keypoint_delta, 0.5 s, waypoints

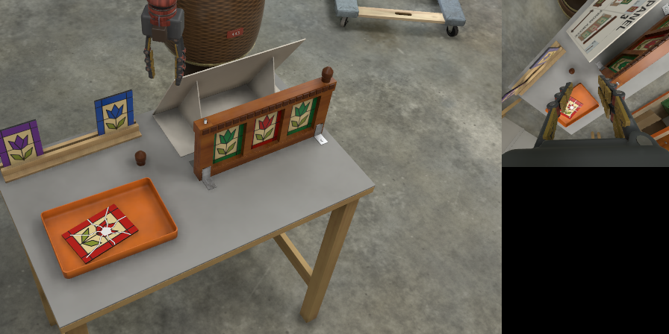R -121 1028 1195, 2 100 -1, 99 -2 -12, 56. Base. Camera 1354, 7 75 66, 100 -9 0

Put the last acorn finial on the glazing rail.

R442566481507498454491500542 B500500500
